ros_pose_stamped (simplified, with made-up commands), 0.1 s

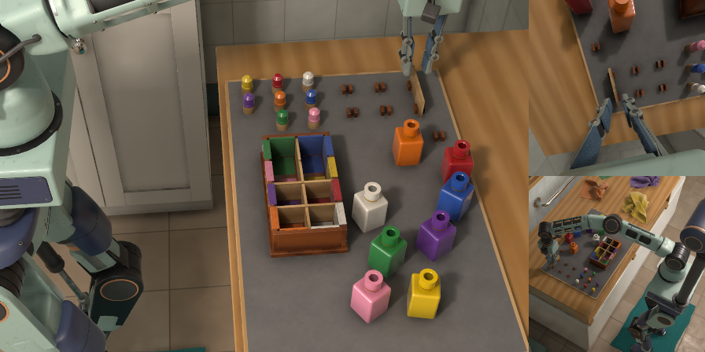R 680 215 80, 0 -1 -100, -100 -5 0, 24. Base. Camera 333 -857 1037, 5 65 -76, 100 -8 0
pose: {position: {x: 0.6801, y: 0.2154, z: 0.0799}, orientation: {x: 0.723, y: -0.690, z: 0.003, w: 0.001}}
gripper: {position: 0.0240}
base: {forward: 0.0000, left: 0.0000, turn_left: 0.000}

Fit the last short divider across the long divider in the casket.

pose: {position: {x: 0.6801, y: 0.2158, z: 0.0763}, orientation: {x: 0.722, y: -0.692, z: 0.003, w: 0.001}}
